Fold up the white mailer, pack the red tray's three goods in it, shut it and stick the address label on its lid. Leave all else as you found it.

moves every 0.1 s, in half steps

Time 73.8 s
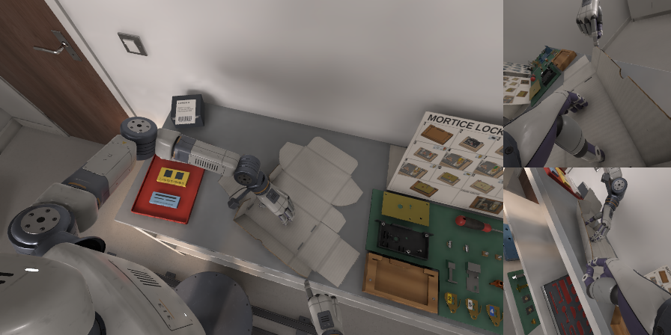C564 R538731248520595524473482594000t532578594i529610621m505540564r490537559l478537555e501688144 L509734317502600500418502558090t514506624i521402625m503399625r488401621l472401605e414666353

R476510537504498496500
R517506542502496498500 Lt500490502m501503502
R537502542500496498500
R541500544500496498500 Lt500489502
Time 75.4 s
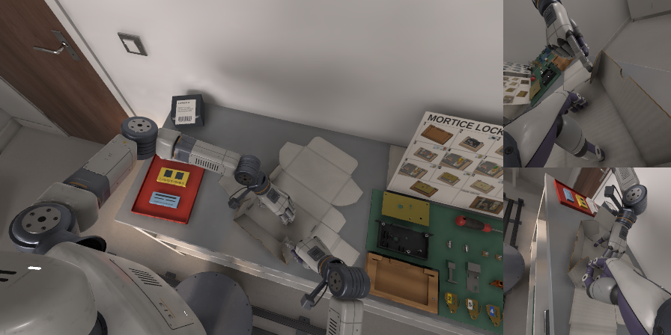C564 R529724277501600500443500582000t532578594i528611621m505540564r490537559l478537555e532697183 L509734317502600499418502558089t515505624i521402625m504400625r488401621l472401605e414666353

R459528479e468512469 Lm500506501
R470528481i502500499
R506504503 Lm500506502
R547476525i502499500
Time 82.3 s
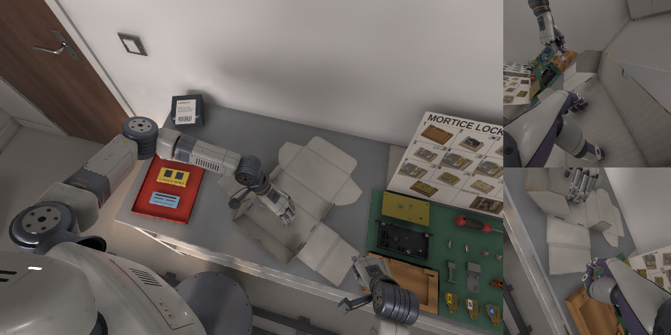C564 R574722260527594478486526596000t532578594i528610622m505540564r490537559l478537555e541684173 L510734317502600499418502558086t515504624i521402625m504403625r488401621l472401605e414666353

R508542469486500483500
R503546492 Lt500497501
R504536502 Lm500499501
R503524506498500500500 Lm500498501
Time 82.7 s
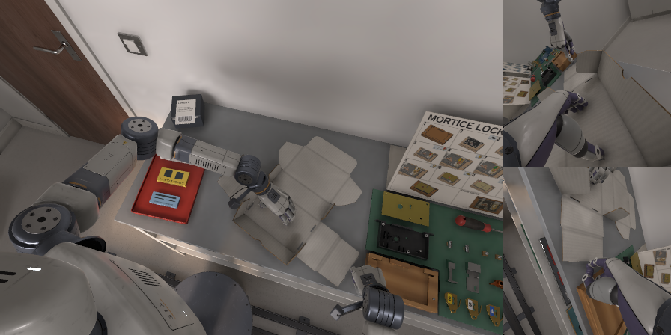C564 R575729256534590473489533594000t532578594i528609622m505540564r490537559l478537555e539685170 L509734317502600499418502558086t515504625i521402625m504402626r488401621l472401605e414666353

R497512508
R493512509
R493512511i502503499
R497516506503498510500i503505498
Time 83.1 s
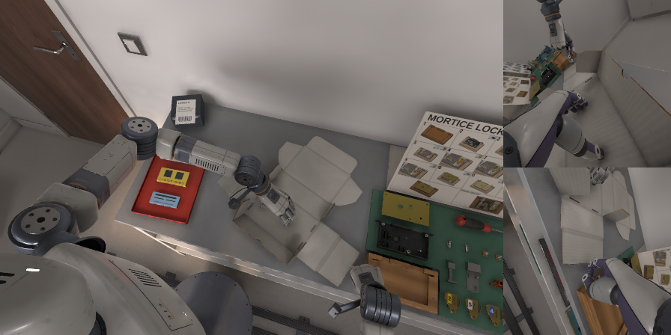C564 R574729257534590473489532594000t532578594i526605623m505540564r490537559l478537555e539685171 L509734317502600500418502558086t515503625i521402625m504402625r488401621l472401605e414666353

R502522500515498522500i504506498 Lm501498501
R509528495522500532500i505506498e484506482 Lt501498500
R511530495524500535500i505506498 Lt501499500m501497501
R508526497524498533500i505506498
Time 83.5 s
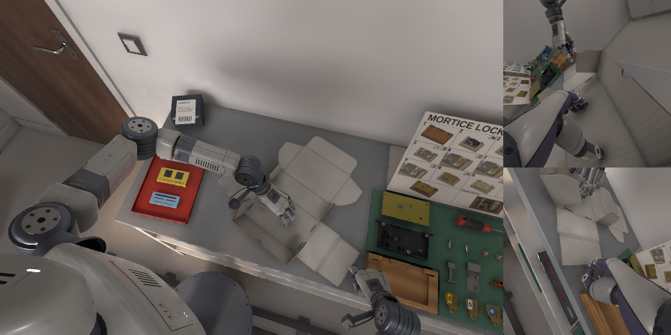C564 R574733256516598489484513598000t532578594i527608622m505540564r490537559l478537555e536686167 L509734317502600500418502558086t515503625i521402625m504402625r488401621l472401605e414666353

R504520502519498528500i505506497 Lm500497501
R500510504517498524500
R497504506514498520500i505506497
R495500507514498520500 Lm500496501
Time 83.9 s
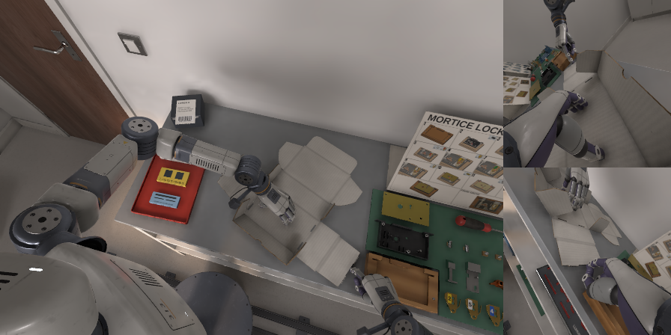C564 R575735256498600503483497598000t532578594i528608622m505540564r490537559l478537555e534688167 L510734317502600500418502558086t515504624i521402625m504403625r488401621l472401605e414666353

R491500509517498522500i506507497
R489500511519498524500i506508496 Lm499495501
R487502514519496524500i507510496
R483502514519496526500 Lt500497501
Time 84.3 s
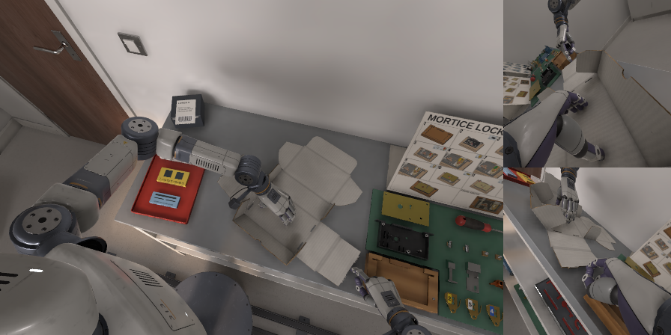C564 R574735257483597516485481597000t532578594i526605623m505540564r490537559l478537555e533691169 L510734317502600500418502558087t515504624i521402625m504403625r488401621l472401605e414666353

R480502518521496528500i509511495
R478500521521496526500i509512495 Lm499493501
R484490520521496524500
R482474520514498518500i503504498
